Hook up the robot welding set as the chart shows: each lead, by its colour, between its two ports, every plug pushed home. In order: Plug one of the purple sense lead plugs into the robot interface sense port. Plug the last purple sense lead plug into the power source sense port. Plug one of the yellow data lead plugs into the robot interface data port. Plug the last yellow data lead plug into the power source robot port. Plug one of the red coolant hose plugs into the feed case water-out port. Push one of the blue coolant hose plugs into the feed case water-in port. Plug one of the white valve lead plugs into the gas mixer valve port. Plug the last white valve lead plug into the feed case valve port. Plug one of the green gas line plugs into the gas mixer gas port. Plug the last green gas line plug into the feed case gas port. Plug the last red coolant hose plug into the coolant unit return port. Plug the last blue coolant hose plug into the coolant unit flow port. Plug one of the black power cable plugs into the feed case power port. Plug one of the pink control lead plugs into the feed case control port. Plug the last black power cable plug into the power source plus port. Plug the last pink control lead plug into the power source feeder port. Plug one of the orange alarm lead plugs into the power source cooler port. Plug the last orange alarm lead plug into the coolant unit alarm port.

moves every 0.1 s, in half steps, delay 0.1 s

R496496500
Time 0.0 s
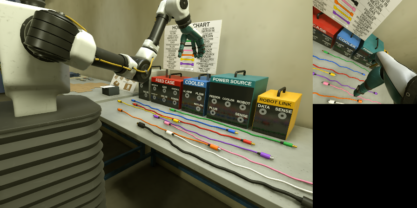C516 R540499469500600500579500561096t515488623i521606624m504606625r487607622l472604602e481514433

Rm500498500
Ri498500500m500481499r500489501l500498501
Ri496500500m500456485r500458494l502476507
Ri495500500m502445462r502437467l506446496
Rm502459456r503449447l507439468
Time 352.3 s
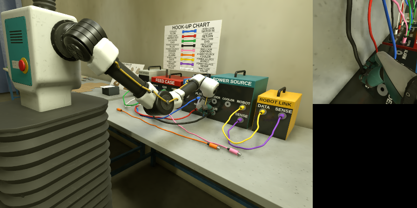C516 R581580494566568532433534565009t516530624i516564626m507545562r490543556l478542551e504545419

R520488515
R521490513
R519492508
R517492508
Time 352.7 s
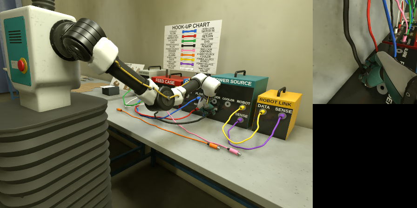C516 R583580496565569532432534565009t517530624i516564626m507545562r490543556l478542551e505542422

R517490510
R517492510
hold
hold
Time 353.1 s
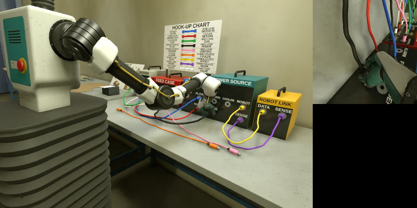C516 R583580496565569532432534565009t518531624i516564626m507545562r490543556l478542551e505541423

R511494505
R506494503
R500496498
R495496493
R489496491
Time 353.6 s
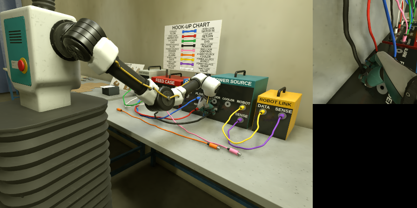C516 R583580496565568532432534565009t517530624i516564626m507545562r490543556l478542551e505542422

R487496490
R487496490
R489496491500500500500
hold
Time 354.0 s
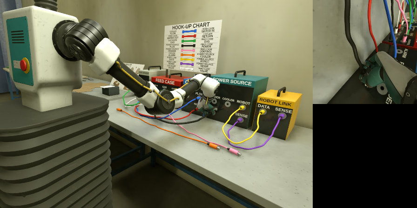C516 R582580495566568532433534566009t515530624i515564626m507545562r490543556l478542551e504545419

Rt506535484i507465482
hold
R496496498
R509494507
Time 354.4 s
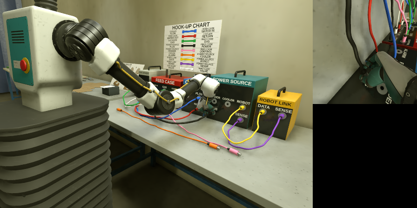C516 R582580495566567533433534566009t514530624i515564626m507545562r490543556l478542551e504545419

R518490514
R520490515
R519490512
R519494510t502533485i506464482
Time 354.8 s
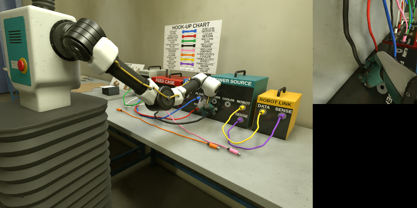C516 R583580496565569532432534565009t518531624i516564626m507545562r490543556l478542551e505541423

R511496505t500518494i502480493
R498498500t499500500i500499500
R492500497t500498500i500502500
R492500497t500496500i501503500
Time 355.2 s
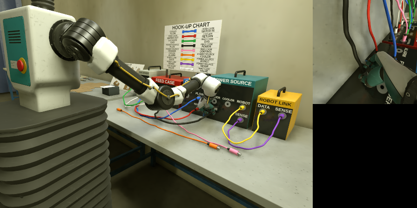C516 R583580496565568532432534565010t518530624i516566626m507545562r490543556l478542551e505542422

Rt499493500i500507500m500499503r500499502l500499502
R492494497t498493500m500499507r500496503l501497503
R491490495i499503500m500499509r500499505l500498505
R487484494t498499500r500499503
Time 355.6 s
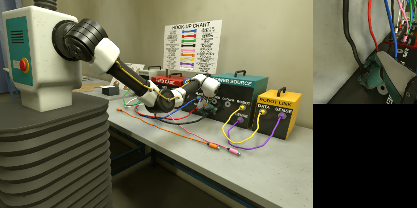C516 R583580496566568532433534565020t517523624i516572626m507544566r490542558l478540553e504544421

R483472494500504500500i499499500m499500505r500501505l500500503
R477458493500508502500
R475448491497516506500l501500502
R477444487495526507500m500500501r500500502
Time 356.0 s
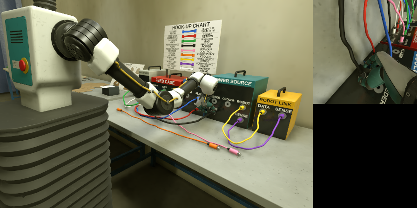C516 R580576494567568531434534567021t515522624i515572626m506543573r490541563l478539557e503546418

R478440483495534511500l500500502
R480442482495538511500
R482440482492540513500r500499501l500500501
R482442482493542511500
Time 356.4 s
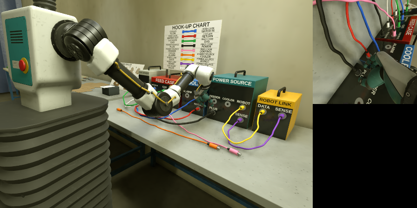C516 R576566491566573515446532578021t515522624i515572626m506543574r490541565l478539559e502547419

R482442482493540511500
R482446482495538511500
R486450484495532509500
R487464488495524507500
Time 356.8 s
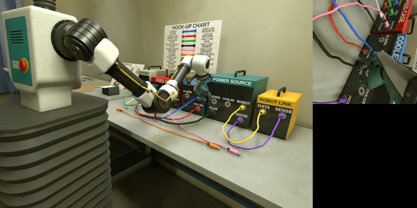C516 R573556487562579495466533588021t515522624i515572626m506543574r490540566l478539559e501545424

R491478493497514506500
R494488497498508502500
R498494498
hold
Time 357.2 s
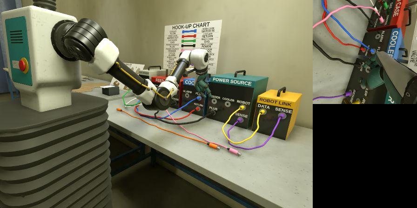C516 R571551485557581486476533591021t515522624i515572626m506543574r490540566l478539559e501543427

hold
B500500499
B500500489
B501501471
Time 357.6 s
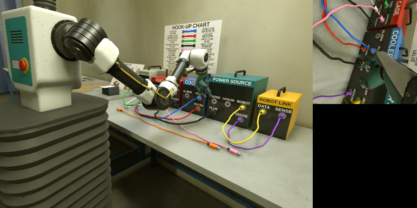C516 R572551484558580485476534591021t515522624i515572626m506543574r490540566l478539559e501543427

B501501454
B501501444
B501501444
B501501454
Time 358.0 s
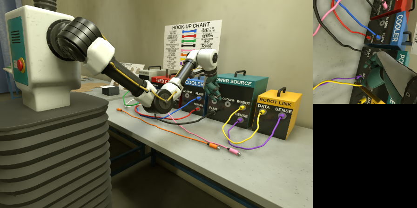C516 R580551462555580478489534593021t515522624i515572626m506543574r490540566l478539559e502543417

B500501472
hold
hold
hold
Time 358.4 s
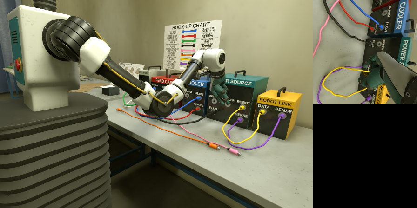C516 R583551450553580474495534594020t515522624i515572626m506543574r490540566l478539559e502543408

hold
hold
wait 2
R497494492502504500500t500504500i500494499
R496494481504510498500
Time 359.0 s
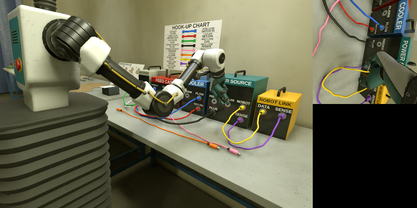C516 R583551451553580474495534594020t515522624i515572626m506543574r490540566l478539559e502543409

R499492462506520499500i500495500
R498494445510528499500i500498500
R500494436512534497500t501512497i502487496m500500498r500500498l501500499
R496500431514534498500t500503500i500495499m500501500r499500500l501500500
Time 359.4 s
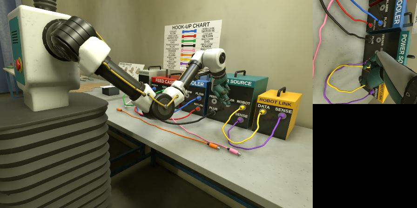C516 R583550444551581471506530595014t515526624i515567626m506543574r490540566l478539559e503545402

R496502433514534498500t501512497i502487496m500500498r500500498l500500498
R498506431514536498500t500499501i500502501m500500501r500500501l500500501
R500510432512536497500t499495502i499508502m500500501
R498514433512536499500
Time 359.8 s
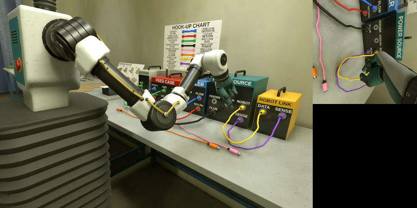C516 R582552431545584468529520594000t516536622i517555622m506543573r490540564l479539558e502548386

R498518433512536499500
R498522435514536498500t500498500
R499528437514536498500
R499534441514536498500
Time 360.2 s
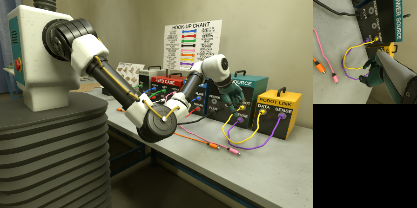C516 R582556418537586466551512585012t515528625i516566625m506544574r490540566l479539560e500547368

R498540449512536497500
R499546456512534497500
R498550466512532499500
R499552474510528499500
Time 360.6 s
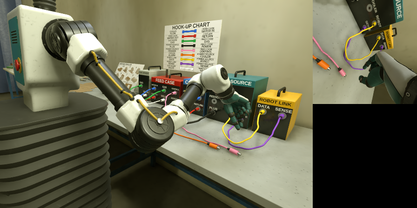C516 R582564408530589466569504572012t515527624i515566625m506544574r490540566l479539560e497545355

R497542488506520499500
R499530494504512498500
R498512500502506498500
hold
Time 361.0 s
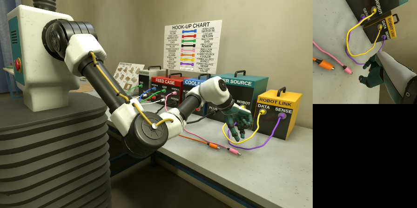C516 R582573404526591466579500561012t515527624i515566625m506544574r490540566l479539560e493548354

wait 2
R498496500
hold
R496502504495500495500
R493508507489500493500
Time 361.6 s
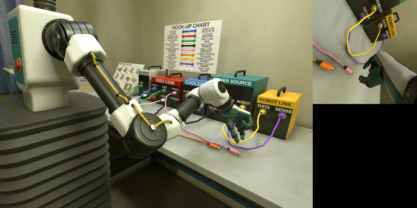C516 R582574404526591466580500560012t515527624i515566625m506544574r490540566l479539560e493548354

R486520514480498485500
R484526518472498481500
R479532524469498476500
R481532522469498476500
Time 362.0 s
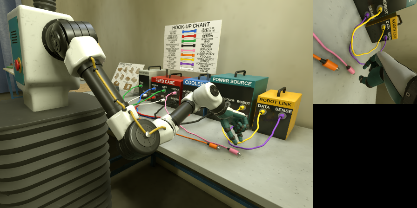C516 R581577406533584457579500561012t515527624i515566625m506544574r490540566l479539560e487556362

R484534520472498479500
R488534513478498483500
R491534507487498490500
R494532503
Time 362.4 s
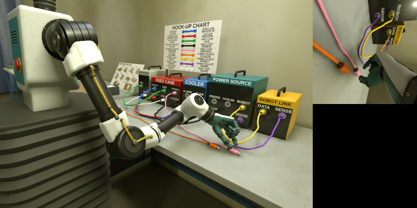C516 R579583409544569443579500562012t515527624i515566625m506544574r490540566l479539560e477565374

R496524500498500498500
R498516500
R498508500
hold
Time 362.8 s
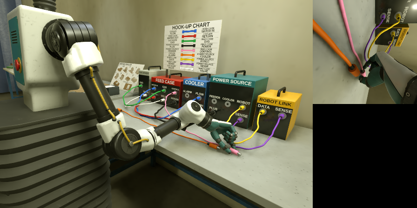C516 R578589409546567441579500562012t515527624i515566625m506544574r490540566l479539560e475566375

hold
Rt500506500i500496500
hold
Ri500495500
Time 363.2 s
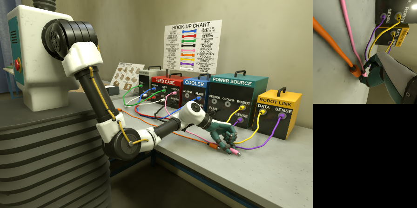C516 R578589409546567441579500562010t514530625i515565626m506544574r490540566l479539560e475566375

Rt501505500i501494500
Rt501505500i501494500
Rt501506498i501492498
Rt503519493i504479492m500500498r500500498l500500498
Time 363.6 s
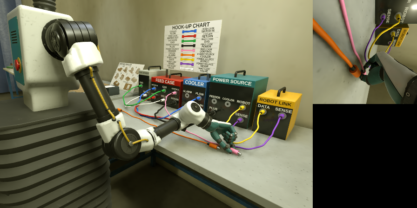C516 R578589409546567442578500562005t515533625i515563627m506544574r490540566l479539560e475566375

Rt504531485i506468484m500500497r500500497l501500497
Rt504534483i507465481m500500497
Rt504535483i507464481m500500497r500500497l501501497
Rm500500497r500500497
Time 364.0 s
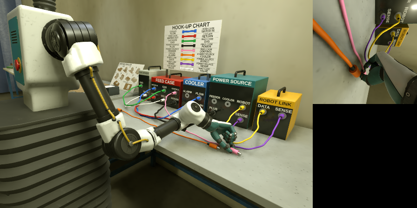C516 R578589409546566442578500562002t515535624i516561626m506544571r490540563l479539557e475566375

Rt505534483m500500497l500500498
Rm500500497r500500497l500500498
hold
R494496497498500500500m500500497r500501497l500501498
R489486495494498497500
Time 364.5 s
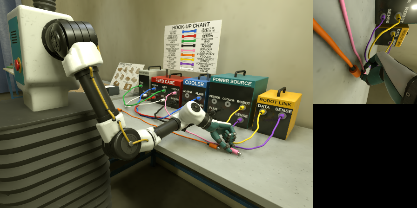C516 R578589409546567442578500562002t514535624i515561626m506544567r490540559l479540554e475566375

R479470491491492495500m500500497l500501498
R469448490485486492500t504528488i506471487m500500497r500501498
R461436493479478491500t503520493i504478492l500501498
R454430501477472491500t502516495i503482494m500501498
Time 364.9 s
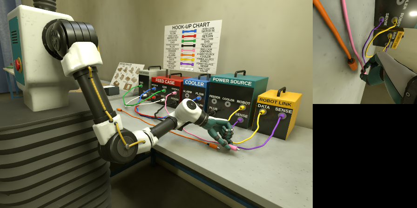C516 R574583407553560440574502567003t515535624i515561626m507544563r490541556l478541551e472566372

R450432514479468493500t502518493i503480492r499501499
R450434528482464496500t503522491i504477490m500501500r499502500
R453440543484462498500t504526489i505474488
R455446553486462498500t504529487i504471486r500501500
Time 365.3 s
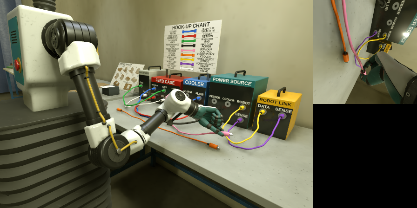C516 R566570411568550446558509581003t514535624i521560626m507545562r490543556l478542550e467567366

R460456562490462501500t506532485i500468483
R467462571492460503500t508530486i503470485
R475470576494458503500t509532485i506469484
R481476578493458505500t509535483i506466482
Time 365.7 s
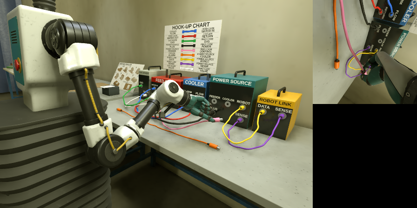C516 R559562424580547462535515592003t512535624i517560626m507545562r490543556l478542550e463569371

R484480581493458505500
R490482581493458507500
R496486582493458507500t507536482
R501490581491460509500
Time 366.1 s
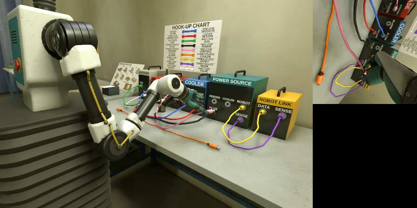C516 R557559440586549483507521598003t514534624i516560625m507545562r490543556l478542550e464570382

R506494581491460509500
R512494584491460509500
R517496581491460509500
R523498581491460509500
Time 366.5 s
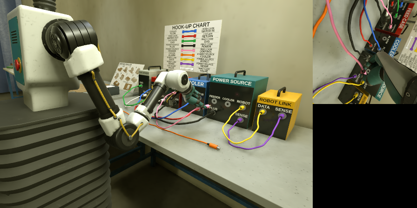C516 R559558456585553502481527594003t515534624i516560625m507545562r490543556l478542550e472567393

R527500578489460511500
R533502576489460511500
R537502575489460509500
R544506572489462509500
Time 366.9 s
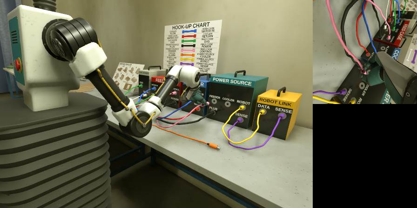C516 R565560472578559520455532583003t515534624i516560625m507545562r490543556l478542550e482560404

R544504568491466507500
R547506564491470505500
R540504553496478504500
R530502538498486502500
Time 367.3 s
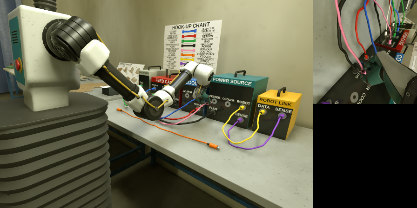C516 R574562486570564532436534569003t515534624i516560625m507545562r490543556l478542550e493548415

R516500520500492500500
hold
R498496502t505529487i505473487
Rt504521492i503480492m500500499r500500499l500501500
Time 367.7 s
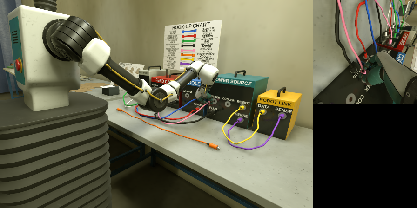C516 R577563490567565535433534566003t516534624i516560625m507545562r490543556l478542550e497541420

Rt504517494i503484494
Ri503484494
Rt501517494m500500501
hold
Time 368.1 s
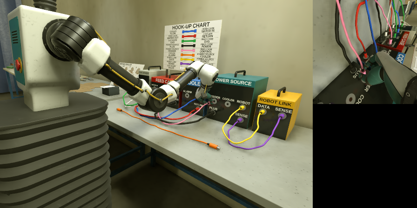C516 R577563490568565535433534566004t518534624i516561626m507545562r490543555l478542550e497541420

hold
hold
R502494502498496500500
R507494507498494502500
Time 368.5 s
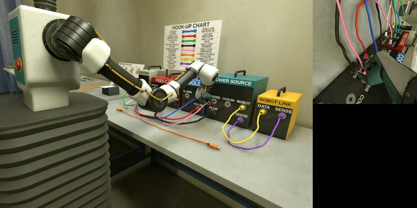C516 R577563490568565535433534566004t518534624i516561626m507545563r490543555l478543550e497542420

R515494512498490502500
R518494516500488502500
R516494516500490500500t499517495i502482494r500500501l501499501
R512494514
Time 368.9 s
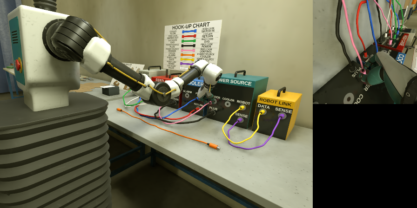C516 R580562493564566539428534561004t518534624i516561626m507545563r490543555l478542550e500536423

R507496511
R505494509t500518493i504480492
Rt500521491i504476490
Rt500525489i505473488
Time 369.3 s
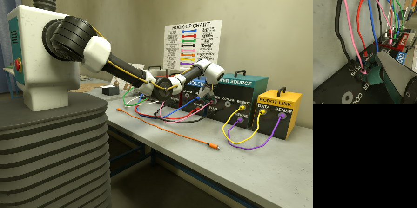C516 R582562494564566540427534560004t517535624i516562626m507545563r490543556l478542551e502532425

Rt501528487i506470486
Rt501531486i507467484
Rt501534483i507464481
R502492504
R505492507
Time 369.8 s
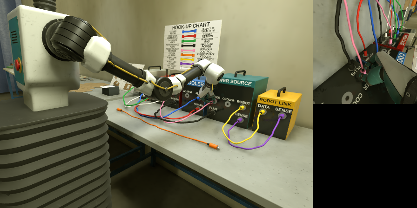C516 R582563494564566540427534560003t517535624i515561625m507545563r490543556l478542551e502531425

R509490509
R515488512
R516488514
R517492512
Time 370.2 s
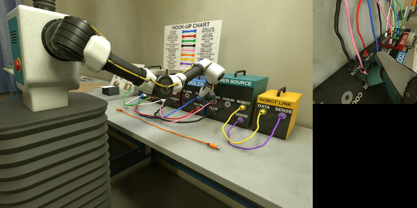C516 R583562495563567540427534559002t518536624i516562626m507545563r490543556l478542551e503529426

R515494510
R513490510t502533483
hold
hold
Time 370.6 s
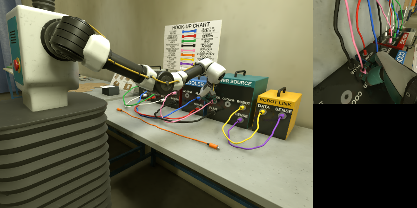C516 R584562495563567540427534559002t518537624i516562626m507545563r490543556l478542551e504526427

R513492510
hold
hold
R507494507
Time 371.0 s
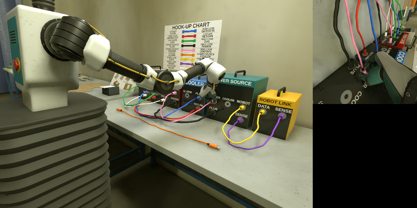C516 R584562496563567540427534559002t519537623i517563626m507545563r490543556l478542551e504526427

R502494502
R496496498
R491496495
R487496492
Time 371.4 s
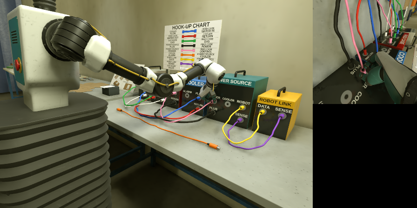C516 R583562495563566540427534559002t518537624i516562626m507545563r490543556l478542551e503528426

R483496490
Rt503531485i506467484
Rt504534483i507464482
hold
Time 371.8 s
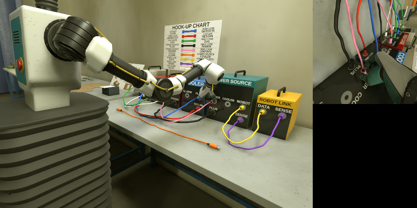C516 R583562495564565540428534560003t516536624i515562626m507545563r490543556l478542551e502532425

hold
hold
R504494502
R515492512
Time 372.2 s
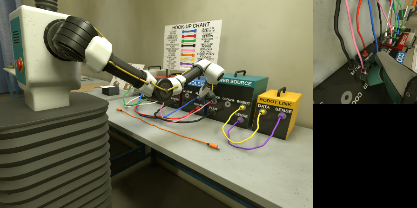C516 R582562495564565540428534560003t516536624i515562626m507545563r490543556l478542551e502532425

R518490516
R518488516
R517492512
R513494510t501525488i505471487
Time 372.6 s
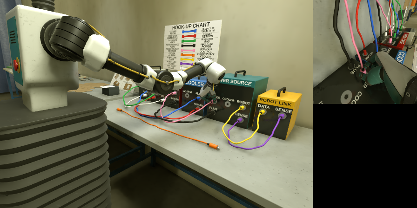C516 R584562496563567540427534559002t519537624i516562626m507545563r490543556l478542551e504526427

R504496502t499509497i501489497
R492498497t499499500i500501500
R490500497t499496500i499503500
Rt500495500i500504500
